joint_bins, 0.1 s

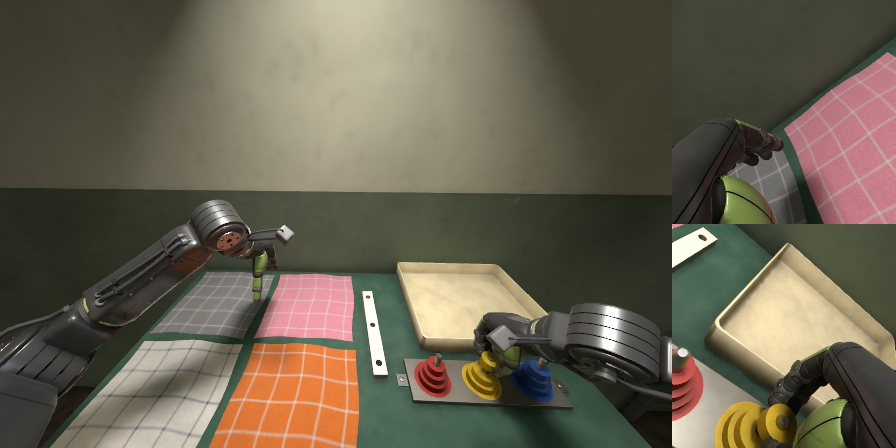R joints 77 80 -73 135 -119 73 -122, 402 -286 881, 0 0 -100, 100 1 0, 24, tips 14 26 125, 24 64 126, 6 65 125, -10 43 56, -22 42 51. L joints 73 41 -51 106 53 -98 49, 534 189 952, 0 0 -100, -100 0 0, 96, tips 15 12 123, 21 -106 124, 4 -106 125, -13 -107 122, -28 -104 102. Torso joints 307. Base. Camera 114 3 1307, 90 4 -44, 4 -100 0

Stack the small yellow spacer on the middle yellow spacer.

127 128 127 128 126 127 129 25 128 128 128 128 127 128 128 128 128 128 128 128 128 128 128 128 128 128 128 128 128 128 255 128 128 128 128 128 128 128 128 128 128 128 128 128 128 128 128 128 128 128
